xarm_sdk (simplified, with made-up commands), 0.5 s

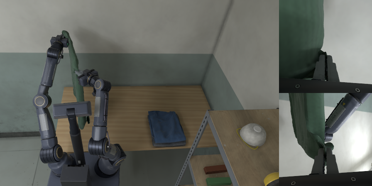R 331 31 723, 69 71 -18, -72 70 0, 4. L 741 192 721, 99 -10 5, 10 99 0, 3. Base. Camera -730 -224 1603, 71 -8 -70, -3 -100 8
right.set_servo_cartesian([330.6, 31.3, 723.1, 179.1, 79.9, -135.1])
right.set_gripper_position(30)
left.set_servo_cartesian([741.1, 192.1, 721.3, -4.9, 87.4, -10.8])
left.set_gripper_position(20)
base.move(0.0, 0.0, 0.0)

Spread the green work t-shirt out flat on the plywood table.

right.set_servo_cartesian([330.8, 31.4, 724.7, 179.3, 80.0, -135.0])
right.set_gripper_position(1)
left.set_servo_cartesian([739.9, 192.7, 722.3, -4.0, 87.4, -9.5])
left.set_gripper_position(0)
